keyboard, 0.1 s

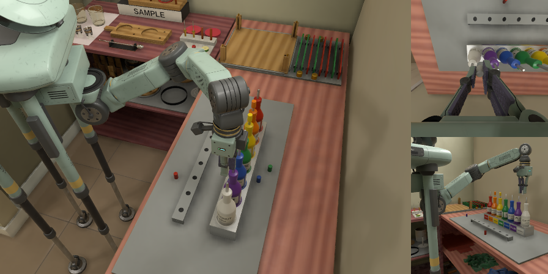R 29 686 512, -1 100 0, 31 0 95, 13. Base. Camera 981, -3 74 67, 100 4 0

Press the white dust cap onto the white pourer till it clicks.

> d2 f1 s7 x13
